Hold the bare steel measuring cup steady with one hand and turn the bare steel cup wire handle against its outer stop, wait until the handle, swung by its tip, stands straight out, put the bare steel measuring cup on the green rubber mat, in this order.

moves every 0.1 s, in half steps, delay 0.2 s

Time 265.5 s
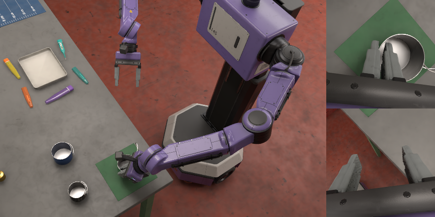C556 R490774458501569428400500499070e493702574 L491795374452587515530500595009e595728390

hold
hold
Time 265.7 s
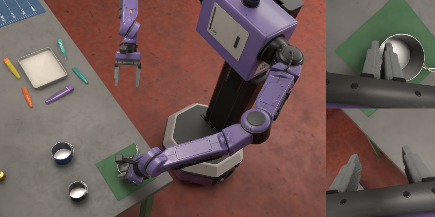C556 R490774458501569428400500499070e493702574 L491797374452587515530500595009e595729390

hold
hold
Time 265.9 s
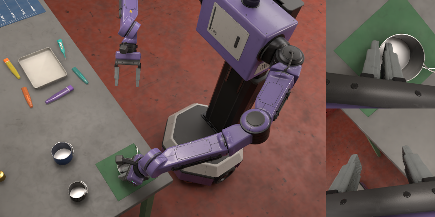C556 R491774458501569428400500499070e493702574 L491797373452587515530500595009e594729391

L500502500500500500522
hold
hold
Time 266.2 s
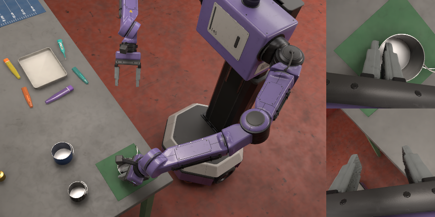C556 R491774458501569428400500499070e493702574 L491797373452587515530500595011e594729391

hold
L505486497
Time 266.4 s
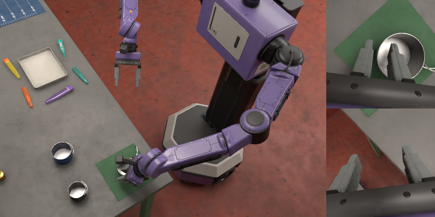C556 R490774458501569428400500499070e493702574 L491798373452587515530500595031e594729391

L513462495
L525436492
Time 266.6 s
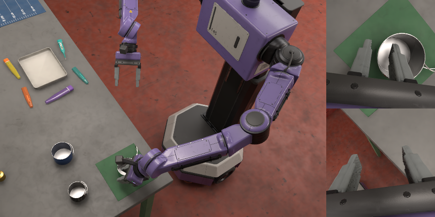C556 R490774458501569428400500499070e493702574 L491798373452587515530500595031e595729391

L537418492
L550404492
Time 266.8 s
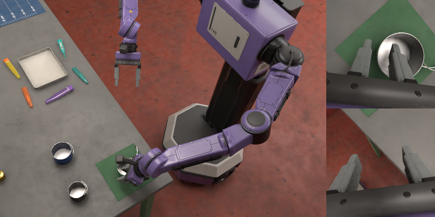C556 R490774458501569428400500499070e493702574 L492795373452587515530500595031e597726389

L563394492
L566398493500500500532
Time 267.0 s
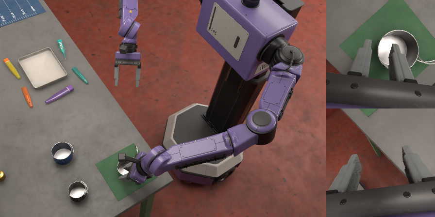C556 R490774458501569428400500499070e493702574 L496786372452586515530500596031e601723387

L558412495
L542438499
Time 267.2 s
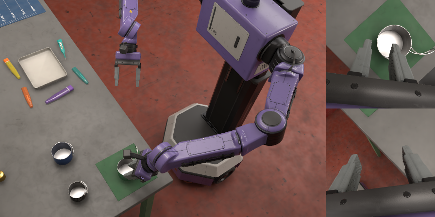C556 R490774458501569428400500499070e493702574 L501778371452586514529501596037e608718384

hold
L509484500
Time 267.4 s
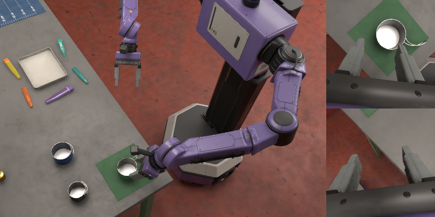C556 R491774458501569428400500499070e493702574 L504773371451586514529501596063e613715383

hold
hold
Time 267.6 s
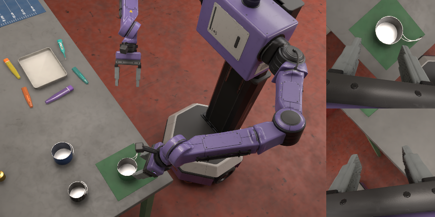C556 R491774458501569428400500499070e493702574 L506770371452586514529501596063e614715383

hold
hold
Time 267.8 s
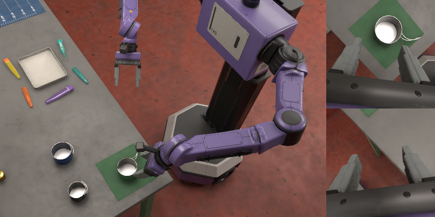C556 R490774458501569428400500499070e493702574 L506770371452586514530500596063e614715383

hold
hold
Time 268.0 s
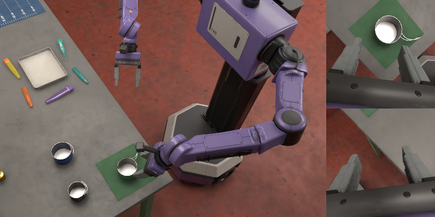C556 R490774458501569428400500499070e493702574 L506770371452586515530500596063e614715383

hold
hold
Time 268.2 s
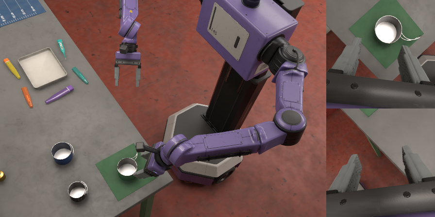C556 R491774458501569428400500499070e493702574 L506770371452586515530500596063e614715383

hold
hold
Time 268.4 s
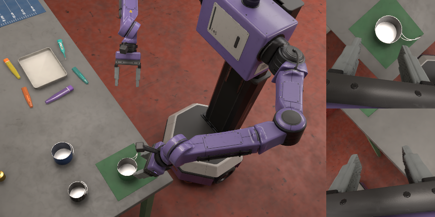C556 R490774458501569428400500499070e493702574 L506770371452586515530500596063e614715383

hold
hold
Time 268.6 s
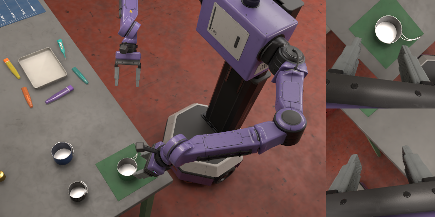C556 R491774458501569428400500499070e493702574 L506770371452586515530500596063e614715383

hold
hold
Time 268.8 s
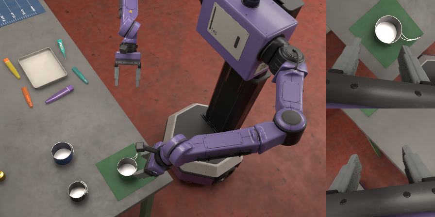C556 R490774458501569428400500499070e493702574 L506770371452586515530500596063e614715383

hold
hold
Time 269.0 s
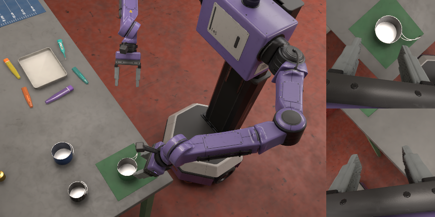C556 R490774458501569428400500499070e493702574 L506770371452586515530500596063e614715383

hold
hold
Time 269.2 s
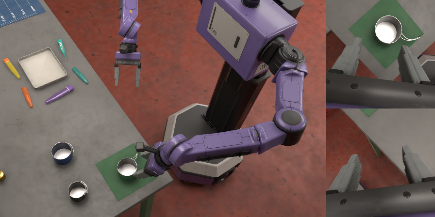C556 R490774458501569428400500499070e493702574 L506770371452586515530500596063e614715383

done
